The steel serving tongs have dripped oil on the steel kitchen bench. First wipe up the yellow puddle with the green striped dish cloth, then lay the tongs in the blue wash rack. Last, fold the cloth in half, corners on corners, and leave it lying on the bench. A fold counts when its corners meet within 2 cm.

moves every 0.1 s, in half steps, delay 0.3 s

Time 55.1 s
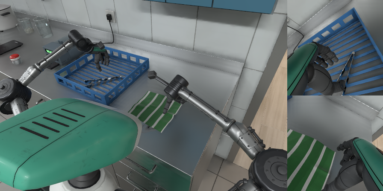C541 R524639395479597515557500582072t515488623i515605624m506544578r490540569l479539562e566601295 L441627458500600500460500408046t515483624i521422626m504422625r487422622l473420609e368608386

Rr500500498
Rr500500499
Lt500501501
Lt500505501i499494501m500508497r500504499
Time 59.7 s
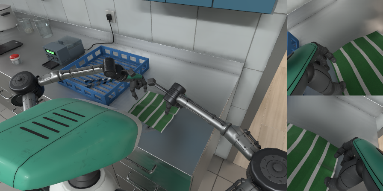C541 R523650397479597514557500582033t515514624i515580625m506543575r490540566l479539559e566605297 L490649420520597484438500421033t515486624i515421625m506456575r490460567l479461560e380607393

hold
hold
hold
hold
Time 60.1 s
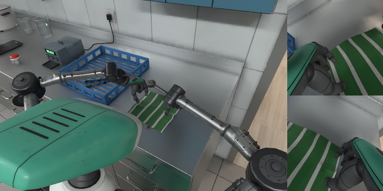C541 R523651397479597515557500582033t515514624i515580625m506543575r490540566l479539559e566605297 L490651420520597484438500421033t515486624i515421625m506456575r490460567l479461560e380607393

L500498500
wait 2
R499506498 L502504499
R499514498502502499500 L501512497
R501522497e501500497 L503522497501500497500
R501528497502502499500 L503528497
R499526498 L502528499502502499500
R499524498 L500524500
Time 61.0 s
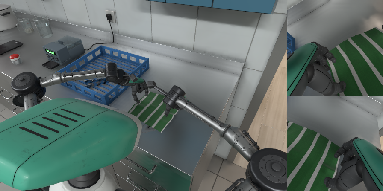C541 R523654397479597515558500581033t515514624i515580625m506543575r490540566l479539559e566606297 L491653419521597484438501421033t515486624i515421625m506456575r490460567l479461560e380608393

R499516498 L500518500e500500500
R499510498 L499512498e502496499
R500508500
hold
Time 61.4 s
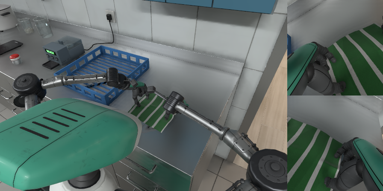C541 R523658396480597516559499581033t515514624i515580625m506543575r490540566l479539559e567607297 L491658419521597485438502422033t515487624i515421625m506456575r490460567l479461560e380609394

Rt499499500
hold
Lt499501501
R500504500 L500508500
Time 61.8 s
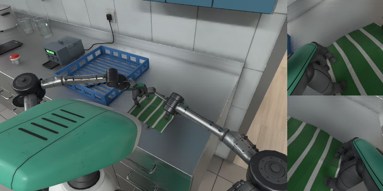C541 R523658396479596516559499581032t516514624i515580625m506543575r490540566l479539559e567608297 L491658419521597485438501422032t515485624i515421625m506456575r490460567l479461560e380608394

R500502500t498499500 L500506500t499502501
L501506502
L500504500
Lt499502500
Rt498498500
R500502500t498498501 L500504500
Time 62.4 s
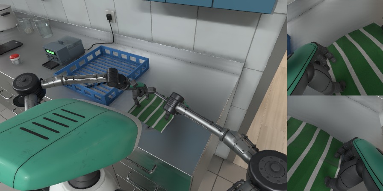C541 R523658396479596516559499581032t516514624i515580625m506543575r490540566l479539559e567608297 L491657419521597485438501422032t515486625i515421625m506456575r490460567l479461560e381608394

hold
Rt498502500i500497500 Lt500498500i500503500
Rt499505500i500495500 Lt500495500i500505500
hold
Rt500505500i500495500 Li500505500
Rt500505499i500495500 Lt500495500i500505500
Rt500505499
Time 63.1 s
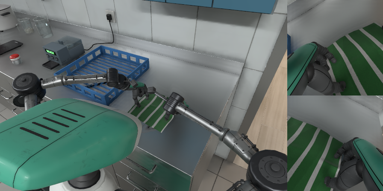C541 R523658396479597516559499581029t515516625i515576625m506543575r490540566l479539559e567607297 L491657419521597485438501422029t515484625i515425625m506456575r490460567l479461560e380608394

Rt499505500i500496500 Lt499495500i499505500
Rt499504500i500495500 Lt499494499i499505500
Rt499504500 Lt499494499i500505500
Rt499505500i500495500 Lt499494500i500505500
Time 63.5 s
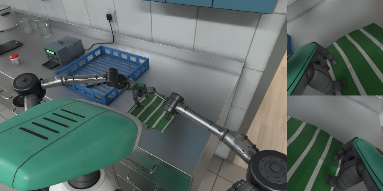C541 R523658396479597516559499581023t516520624i515572625m506543574r490540566l479539559e567608297 L491657419521597485438501422024t516482625i516429625m506456575r490460567l479461560e380608394

Rt499505500i500495500 Li500505500
Rt499505500i500495500 Lt499496500i500505500
Rt499506500i500495500 Lt500494500i501506500
Rt499506500i500495500 Lt500493500i501506500
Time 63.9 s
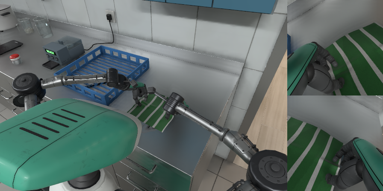C541 R523658396479597516559499581018t516522625i515567625m506543574r490540566l479539559e567607297 L491658419521597485438501422016t516477625i515435626m506456575r490460567l479461560e380608394

Rt500506500i501495500 Li501506500
Rt500507499i501495500 Lt499494500i500506500
Rt500507499i501495500 Lt499493499i500506500
Rt499507499i500495500 Lt499493499i501506499
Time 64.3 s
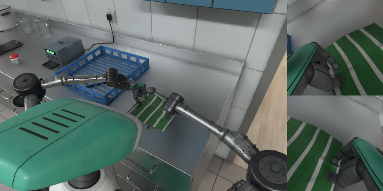C541 R523658396479597516559499581009t516527625i516560626m506543575r490540566l479539559e567607297 L491657419521597485438501422007t516471625i516442626m506456575r490460567l479461560e380608394

Ri500495500 Lt499493499i501507498
Rt499504500i500494499 Lt499495500
Rt499504500i501494499 Lt499495500
Rt500504500i501495499 Lt499494500
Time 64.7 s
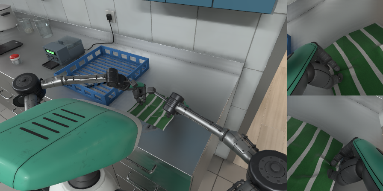C541 R523658396479597516559499581000t516534624i516555626m506543575r490540566l479539559e567608297 L491658419521597485438501422000t516465624i517450625m506456575r490460567l479461560e380608394

Rt500505500i501496499
Rt499506500 Lt499498499
Rt499507499
Rt499508499 Lt500492498i501503499m500500499r500500499
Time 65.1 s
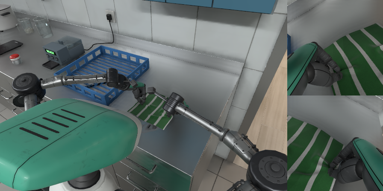C541 R523658396479597516559499581000t516536625i517550625m506543575r490540566l479539559e567607297 L491657419521597485438502422000t516463626i517449625m506456575r490460567l479461560e380608394

Rt500508499 Lt500486496i501508497m500500497r500500497l500500498
Rt500508499 Lt500480494i502513495l501500497
Lt501481493m500500497r500500497
Rt500510496i501492497m500500499r500500499 Li503514494m500500497r500500497l501499497
